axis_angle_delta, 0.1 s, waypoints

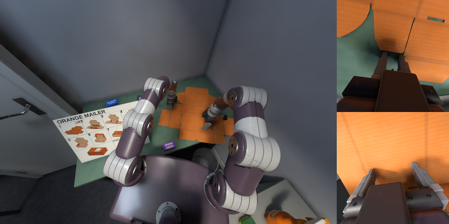R 478 -157 797, -1 18 -98, 100 3 0, 94. L 577 109 793, 0 0 -100, -100 -2 0, 30. Base. Head 12 54. Camera 11 15 1518, 57 12 -81, 20 -98 0

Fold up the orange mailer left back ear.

right position: -0.2 0.1 -1.1; rotation: 0.35 0.93 -0.08 0.9; gripper: 9.4
left position: 0.6 -0.4 -0.2; rotation: 0.14 -0.32 -0.94 1.6
base: 0.0 0.0 0.0
head: -0.5 -0.2
